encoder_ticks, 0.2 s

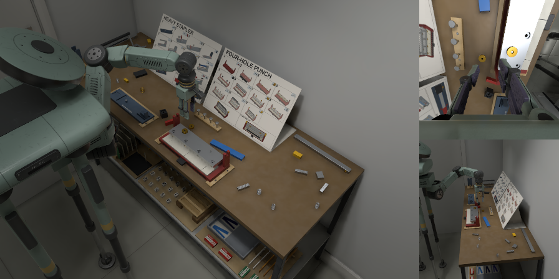R joints -59 109 76 117 67 94 23, 633 -26 129, 0 0 -100, -99 -11 0, 40. Torso joints 616. Base. Camera -123 -926 1201, 48 49 -73, 71 -70 0
1381,3289,2913,3374,2808,3112,2310,40,616,0,0,2048

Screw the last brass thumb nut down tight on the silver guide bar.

1377,3303,2931,3370,2803,3093,2218,40,616,0,0,2048
